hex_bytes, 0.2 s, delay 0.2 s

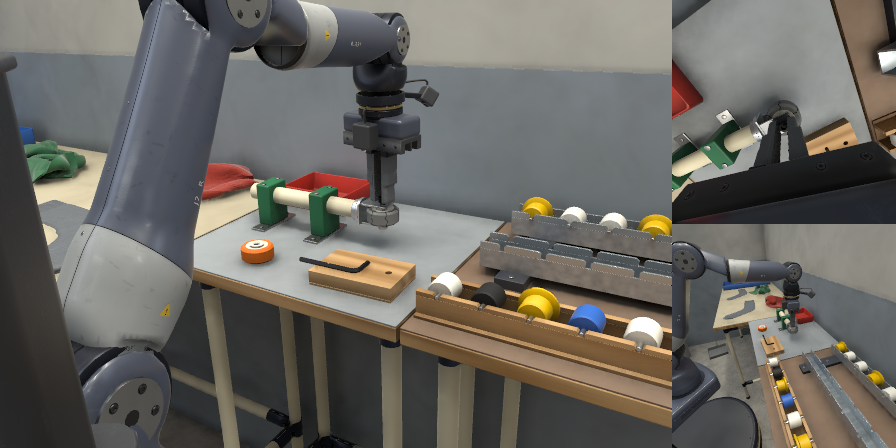R 57 296 865, 0 100 -1, 71 -1 -70, 12. Base. Camera 384, -2 37 93, 100 5 0

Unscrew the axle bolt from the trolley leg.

800800800800800800C0C800800800
